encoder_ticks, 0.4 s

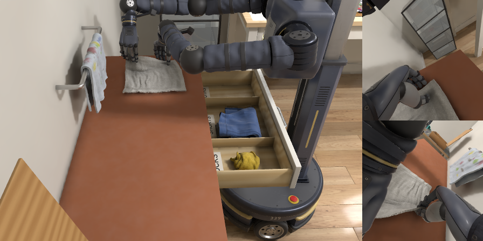R joints 76 17 -60 46 98 -87 -70, 647 -97 817, 0 0 -100, -10 100 0, 0, tips 16 39 125, 22 52 126, 8 51 126, -13 47 121, -28 49 110. L joints 81 1 -92 74 84 -50 -3, 514 -181 766, -1 3 -100, -25 97 3, 25, tips 15 -26 124, 21 -66 126, 4 -66 126, -13 -67 122, -28 -69 109. Torso joints 538. Base. Camera 406 1213 1550, 2 -77 -63, -100 -3 0
2918,2243,1366,2575,3158,1060,1248,0,16,39,125,22,52,126,8,51,126,-13,47,121,-28,49,110,2975,2056,1004,2885,3004,1474,2018,25,15,-26,124,21,-66,126,4,-66,126,-13,-67,122,-28,-69,109,538,0,0,2048

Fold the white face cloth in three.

2918,2242,1366,2572,3158,1060,1246,0,21,82,99,18,26,112,5,38,119,-13,47,121,-28,50,110,2984,2061,988,2895,3008,1479,2025,8,15,-33,125,21,-53,125,4,-56,126,-13,-59,122,-27,-60,109,539,0,0,2048
